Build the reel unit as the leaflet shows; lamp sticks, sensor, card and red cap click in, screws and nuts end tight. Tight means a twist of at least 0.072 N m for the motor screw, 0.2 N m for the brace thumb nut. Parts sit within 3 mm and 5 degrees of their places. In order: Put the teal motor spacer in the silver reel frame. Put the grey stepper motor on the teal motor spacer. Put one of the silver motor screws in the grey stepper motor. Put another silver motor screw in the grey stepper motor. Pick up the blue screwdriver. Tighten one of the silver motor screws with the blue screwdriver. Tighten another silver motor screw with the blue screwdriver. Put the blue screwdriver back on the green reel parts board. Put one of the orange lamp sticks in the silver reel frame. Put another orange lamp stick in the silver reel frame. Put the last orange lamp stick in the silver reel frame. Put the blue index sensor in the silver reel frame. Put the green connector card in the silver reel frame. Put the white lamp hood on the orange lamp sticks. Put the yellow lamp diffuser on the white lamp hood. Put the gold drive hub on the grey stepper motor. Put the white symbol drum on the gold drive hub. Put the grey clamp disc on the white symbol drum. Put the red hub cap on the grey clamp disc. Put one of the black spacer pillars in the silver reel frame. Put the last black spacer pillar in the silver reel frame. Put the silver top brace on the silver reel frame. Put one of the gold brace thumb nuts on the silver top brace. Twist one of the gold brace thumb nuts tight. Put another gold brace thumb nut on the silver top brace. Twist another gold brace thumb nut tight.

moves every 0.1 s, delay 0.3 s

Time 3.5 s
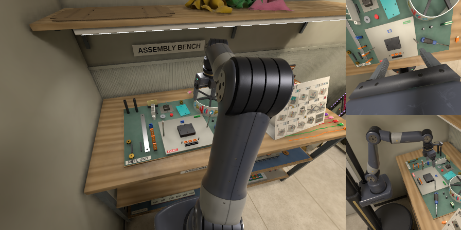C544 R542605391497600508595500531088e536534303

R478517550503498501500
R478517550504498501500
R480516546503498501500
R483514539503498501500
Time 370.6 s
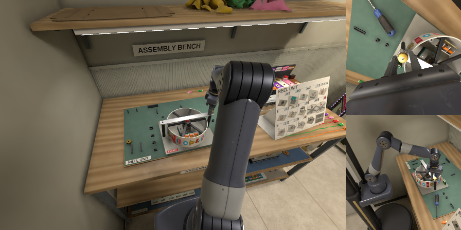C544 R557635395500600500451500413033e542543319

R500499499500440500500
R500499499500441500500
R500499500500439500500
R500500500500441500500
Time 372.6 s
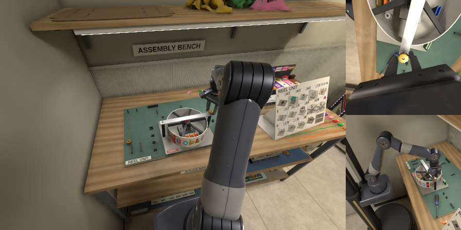C544 R557634395500600500425500566033e542542319

R500499499500504500489
R500500499501525500500
R500500500501547500500
R500500499500557500493
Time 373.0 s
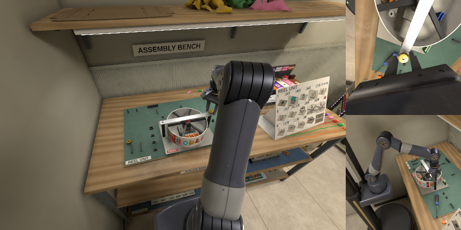C544 R557634395500600500422500562033e542542319

R501500499500560501500
R501500499500560501500
R501500499500559500500
R501500499500560500500
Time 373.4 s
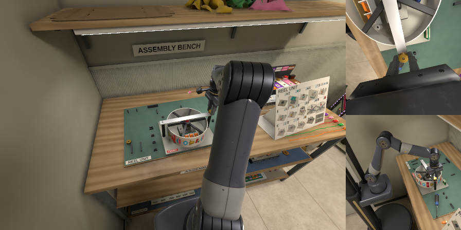C544 R557634395501600500468500595026e542542319

R501500498500560500500
R500500498500560500500
R500500498500558500500
R500500498500543500500
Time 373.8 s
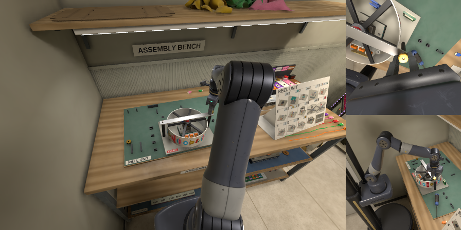C544 R557634395500600500562499578026e542542319

R500500498500529500500
R500500498500521500500
R500500498500520501500
R500500498500520501500
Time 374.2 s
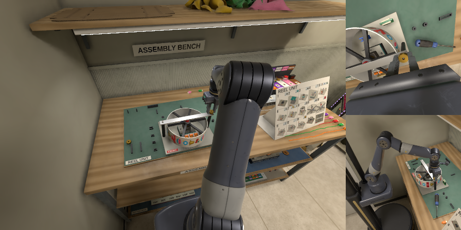C544 R557634395501600500599499516026e542543319

R500500498500523500500
R500500498500536500500
R499500498500551500500
R499500498500558501500
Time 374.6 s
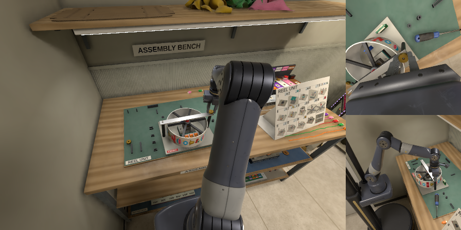C544 R557635395500600501599500486026e542543319

R499500498500560501500
R499500498500559501500
R499500498500560501500
R499500498500560501500
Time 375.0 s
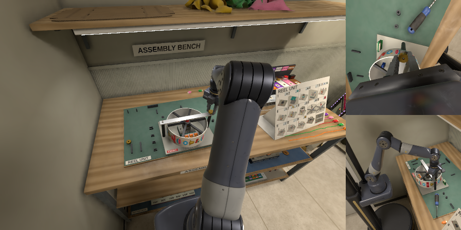C544 R557635395501600500563500422026e542542319

R499500499500559501500
R499500499500560501500
R499500499500558500500
R499500499500543500500
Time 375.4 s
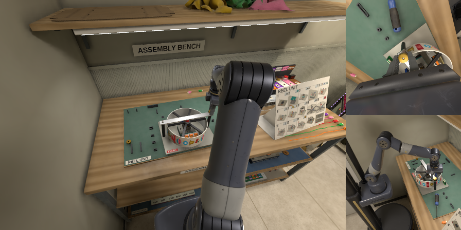C544 R557635395500600500479500402026e542543319

R499500499500528500500
R499500499500521500500
R499500499500520500500
R499500499501520500500
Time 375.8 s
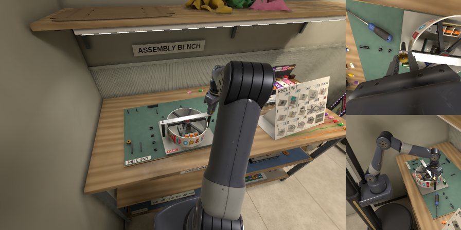C544 R557635395500600500422500437026e542543319

R499500500501514500510
R499500500500487500507
R500499499500457500500
R501499499500443500500
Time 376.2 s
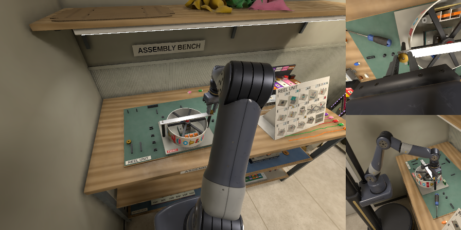C544 R557635395500600500406500467027e542542319

R501499499500440500500
R500499499500441500500
R500499499500441500500
R500499499500441500500
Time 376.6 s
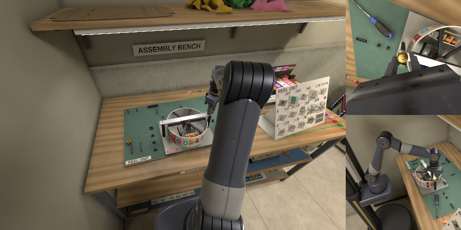C544 R557635395500600500442500418033e542542319

R500499500500440500500
R500499500500440500500
R500500499500440500500
R500500499500441500500
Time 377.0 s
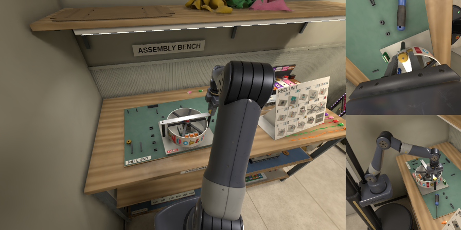C544 R557635395500600500527500404033e542542319

R500499499500441500500
R500499499500440500500
R501499499500440499500
R501499499500439499500
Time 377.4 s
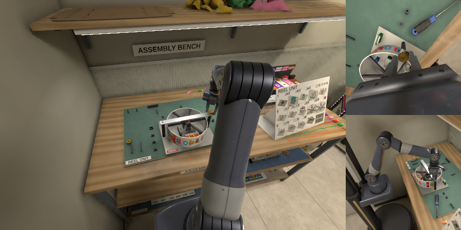C544 R557635395500600500592500460033e542543319

R500500499500439500500
R500500499500441500500
R500499499500444500500
R500499500500458500500
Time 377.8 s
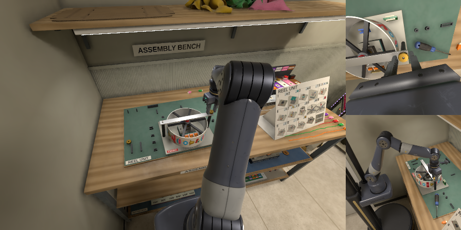C544 R557634395501600500588499548033e542542319

R500499500500471500500
R500500499500479500500
R500500499500480500500
R500499499500480500500
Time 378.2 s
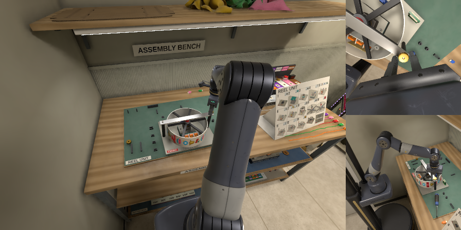C544 R557634395500600500535500594033e542542319

R500499499500478500500
R500499499500464500500
R500500499500449500500
R501500499500443500500
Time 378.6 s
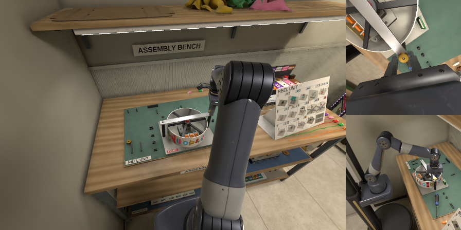C544 R557634395500600500505500600033e542543319

R501500499500446500500
R500499500501465500500
R500499500501486500500
R500499499
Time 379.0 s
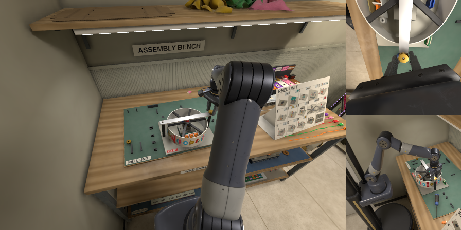C544 R557635395500600500445500583033e542543319

hold
R500499499500504500489
R500500499500525500500
R500500499500547500500
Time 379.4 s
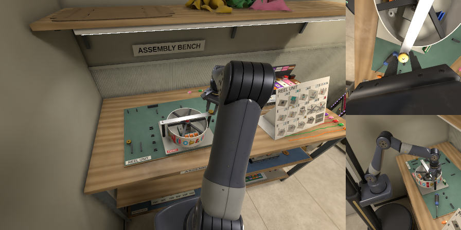C544 R557634395500600501421500562033e542542319

R500500499500557500500
R500500499500559500500
R500500499500560501493
R500500499500557501504
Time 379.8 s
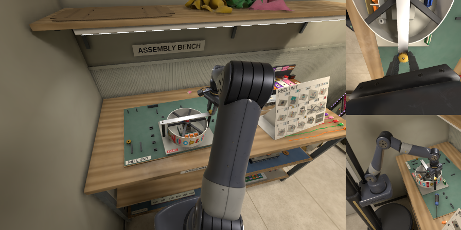C544 R557634395500600500458500591026e542542319

R500500499500543500500
R500500498500528500500
R500500498500521500500
R500500498500519500500
